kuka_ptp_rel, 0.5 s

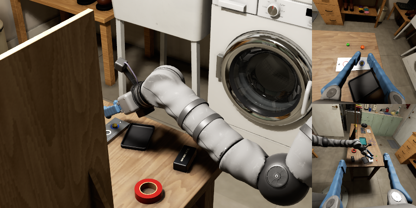R joints 54 45 -19 142 -126 95 -25, 420 -82 415, 47 75 -47, 88 -37 28, 124. L joints 37 30 -41 94 -156 62 -9, 690 118 68, 66 -42 -63, -54 -84 0, 23. Camera 312 1137 833, 20 -79 -57, -97 -23 -2

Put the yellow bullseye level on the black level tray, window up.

L: PTP_REL {A1 -0.76, A2 -0.87, A3 -0.25, A4 -2.09, A5 0.02, A6 -1.88, A7 -0.23}
L: GRIP(19.8)
